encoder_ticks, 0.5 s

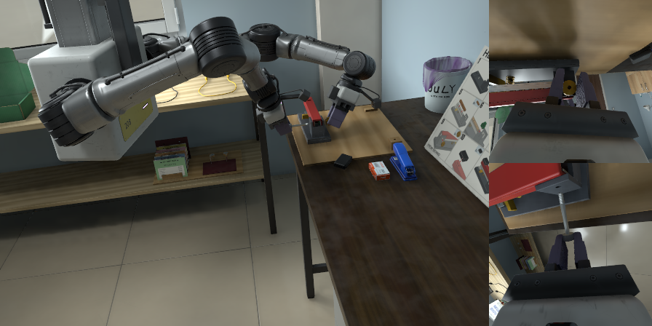R joints 111 -6 -123 99 82 -36 100, 457 166 64, 26 37 -89, 24 -92 -31, 14. L joints 87 29 -97 60 121 -95 -139, 598 201 63, -44 -29 -85, 23 -95 21, 23. Torso joints 181. Base. Camera 689 -1190 669, -23 86 -46, 97 20 -12
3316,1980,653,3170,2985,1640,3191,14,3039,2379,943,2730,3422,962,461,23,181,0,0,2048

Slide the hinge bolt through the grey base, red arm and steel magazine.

3316,1980,654,3168,2987,1639,3188,0,3047,2388,926,2753,3438,975,475,0,181,0,0,2048
